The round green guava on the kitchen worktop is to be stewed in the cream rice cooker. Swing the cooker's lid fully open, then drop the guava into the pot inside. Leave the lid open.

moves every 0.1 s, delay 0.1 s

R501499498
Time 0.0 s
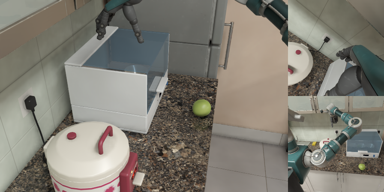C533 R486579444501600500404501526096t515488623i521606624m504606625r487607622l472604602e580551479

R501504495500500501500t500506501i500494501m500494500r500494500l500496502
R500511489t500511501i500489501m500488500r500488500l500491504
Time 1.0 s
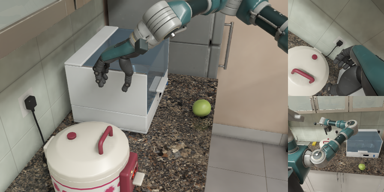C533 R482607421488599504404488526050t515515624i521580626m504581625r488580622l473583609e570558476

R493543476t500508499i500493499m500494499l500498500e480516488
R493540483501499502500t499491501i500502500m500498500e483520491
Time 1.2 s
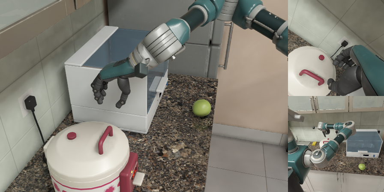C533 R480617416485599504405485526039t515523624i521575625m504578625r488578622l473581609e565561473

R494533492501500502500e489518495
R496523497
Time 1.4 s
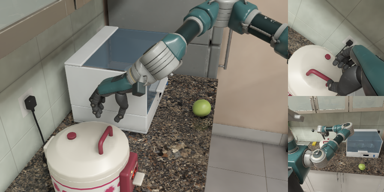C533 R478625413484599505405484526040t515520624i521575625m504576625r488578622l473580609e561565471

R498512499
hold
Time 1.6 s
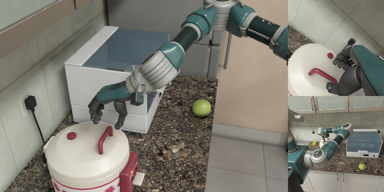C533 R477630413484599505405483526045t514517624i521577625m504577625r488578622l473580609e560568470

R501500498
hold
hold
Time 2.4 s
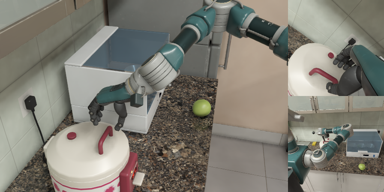C533 R477630413483598505405483526046t514516624i521577625m504577625r488578622l473580609e559569470

hold
R499507499t501504500i500497500m500497500r500496500l500498500
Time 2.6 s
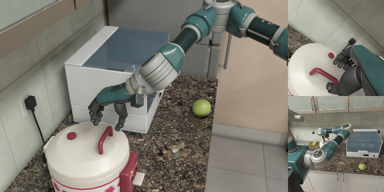C533 R477630412483598505405483526046t514516624i521577625m504577625r488578622l473580609e559569470

R497516499t501509500i500492500m500492500r500491500l500493500
R496522499t501512500i500489500m500489500r500488500l500490500
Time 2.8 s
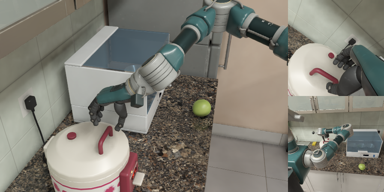C533 R477631412483598505405483526045t514517624i521576625m504576625r488577622l473580609e559569470

R496523499t500511500i500489500m500489500r500488500l500490500
R498520500t500510500i500489500m500489500r500489500l500489500
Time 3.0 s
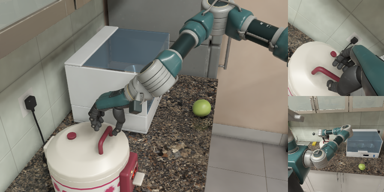C533 R476636413483599505405483526031t515524624i521570625m504570625r488570622l473574609e558572469

R499515500t500503499i500498500m500499500r500495500l500493500
R499509499t501517494i500491497m500496498r500496500l500493500
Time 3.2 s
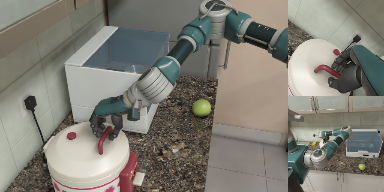C533 R475641413484599505405483526019t515530624i521563625m504563625r488563622l473568610e557575469

R500505498t503531486i499483493m500492496r500495498
R500502498t505539479i499477490m501487495r501493498
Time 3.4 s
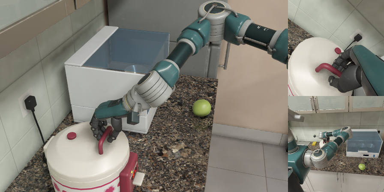C533 R475643413483598505405483526013t516534623i521561625m504563625r488561622l473563610e557576468

R500501499t505531483i499483493l500496499
Ri499484493m500495499r501496499l501494498
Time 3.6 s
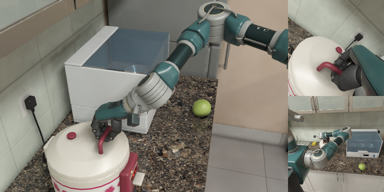C533 R475644413484599505405483526000t516544620i521554622m504555622r488558621l472562610e556576468

Rt504526485m500496499r500497499
R499497499t504524486i498485493
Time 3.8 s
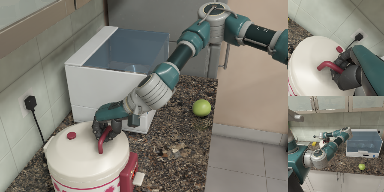C533 R475644413484599505405483526000t516546619i522553623m505553621r488556621l472562610e556577468

R498494498t502520490i495489496m500497500r500499500
R495486499t501515494i494492498m500500501r500500501l501498500
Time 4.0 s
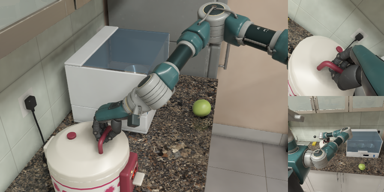C533 R475644413484599505405483526000t517546620i526552622m505551621r488554620l473561609e556577468

R491476500499500501500t500509498i494495499m500502502r500502501
R484467503498500501500t501504500i498497499m500503502
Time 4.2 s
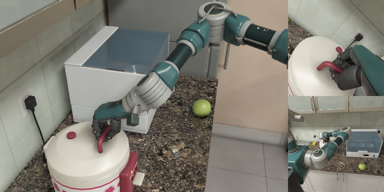C533 R474643413484599505405483526000t515545620i522553623m504551622r488555621l472561609e556576468

R477461506497501501500t502500500i500498499m500503501r499500500l503498499
R472459508497501501500t502499501i501500500m500503501r499500500l502499500
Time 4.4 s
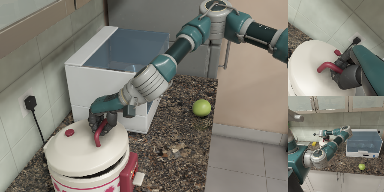C533 R471636413483599504405483526000t515544622i520553624m505553623r488556621l472561609e557573468

R468460508496500502500t501498501i500502501m500503501l500501500
R464464509495500502500t500498501
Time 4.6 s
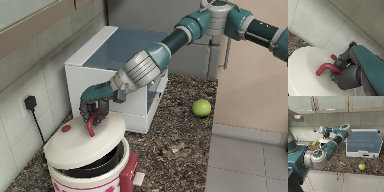C533 R465628415483598501405483527000t515541622i521553624m505554624r487555621l474560609e556570467

R462467510495500502500t500495501i500505501m499503501r500503500
R460473511496500502500
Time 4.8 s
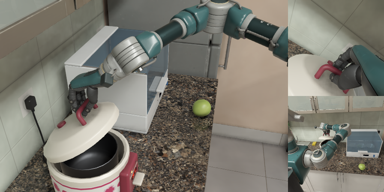C533 R458621417482598498405483527002t515538624i521554625m505556624r487555621l473560609e555568465

R458478511496500502500t500497501
R456483511496501504500
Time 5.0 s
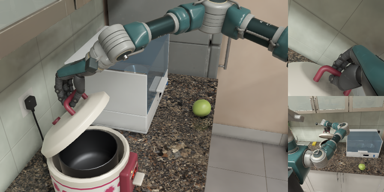C533 R449615419481598494405483527009t515534625i521557625m504558625r487558621l473561609e553567462

R455487512497501505500
R458492512497501506500t500503499
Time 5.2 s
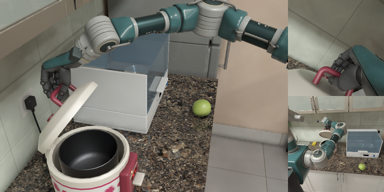C533 R439611422479597491406482528011t515532625i521558625m504558625r487558621l473561609e549568457

R462497510497501505500t500503499
R472499508498501504500t500504499
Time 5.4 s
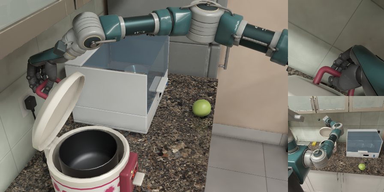C533 R430609424476596489406480529011t515532625i521558625m504558625r487558621l473561609e544571450

R483500504500501503500
R493499502500501503500
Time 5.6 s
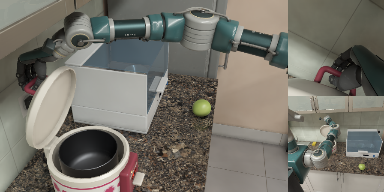C533 R422609426474596487407478530010t515534625i521558625m504558625r487558621l473561609e541573443

Rt500504499
R501501500t500505499
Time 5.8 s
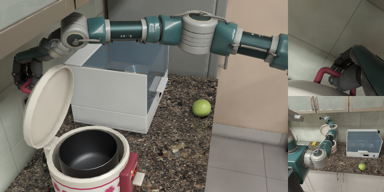C533 R420609427472595487407477530011t515532625i521558625m504558625r487558621l473561609e540574441

Rt500506499
Rt500503499i500503500m500504500r500504500l500503500
Rt500498498i500507500m500508500r500508500l500508500
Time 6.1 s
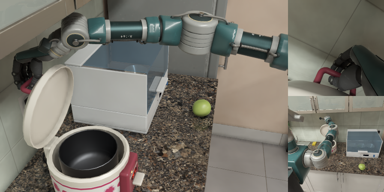C533 R420609427472595487408477530011t515532625i521558625m504558625r487558621l473561609e540574441

R501500499i500507500
R501499499t499498498
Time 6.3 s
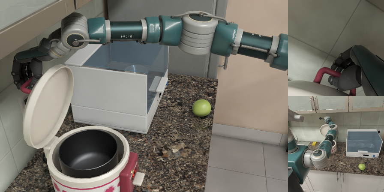C533 R420609427472595487408477531015t515531625i521561625m504562625r487562621l473564609e540574441

R502497500501500501500t499499499
R503488501502501506500
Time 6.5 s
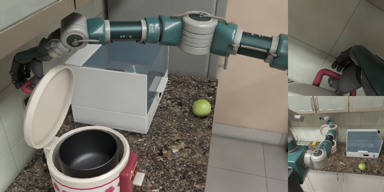C533 R420609427472595487408477531022t515528624i521565625m504566625r487566621l473568609e540574440

R505477501504502511500t499501500
R512468497506502514500
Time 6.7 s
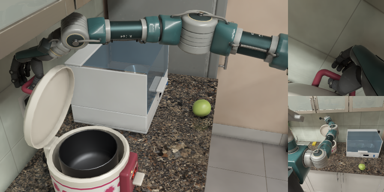C533 R420607427469594488409474531025t515526624i521566625m504566625r487566621l473569609e540573443

R521461491508503516500t501507499
R530459486509503516500t502513498
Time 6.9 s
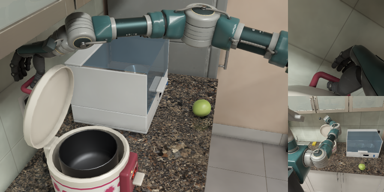C533 R421602428460591493412463531033t513518625i521566625m504566625r487566621l473569609e544570448

R534469484510502515500t501504500
R537477484511502514500t500500501
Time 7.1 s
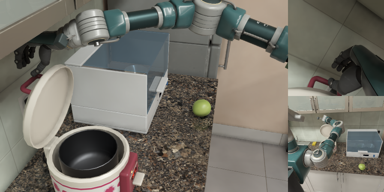C533 R427592426448585501419450530023t515528624i521566625m504566625r487566621l473569609e549564455

R542484484511502512500
R546496484510501509500
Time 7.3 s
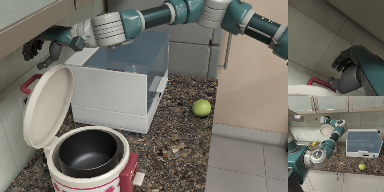C533 R434587423439579508425439527022t515529624i521566625m504566625r487566621l473569609e553561460

R545509485508500505500
R533521489506500501500
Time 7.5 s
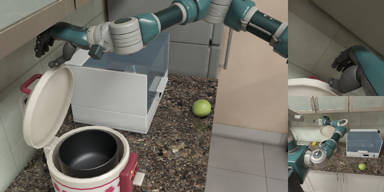C533 R443584420433573514431432522023t515528625i521566625m504566625r487566621l473569609e557560464

R517529494504501500500e499509503
R498537498e493499492
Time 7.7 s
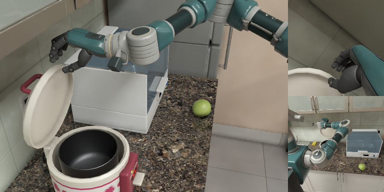C533 R451588418431571517432429519023t515528625i521566625m504566625r487566621l473569609e559561467

R485538501500500499500e489482479
R476525505500500499500e488483477
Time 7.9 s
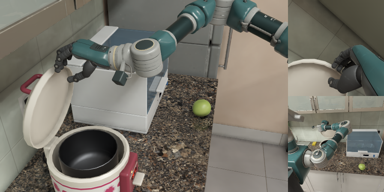C533 R451596418431570519432429519023t515528625i521566625m504566625r487566621l473569609e557561465

R472510507e488497483
R470502509e488507487
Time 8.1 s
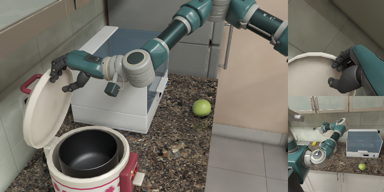C533 R446602420431570519432429518023t515528625i521566625m504566625r487566621l473569609e555557460

R469499509e487509486
R468497508m501500500
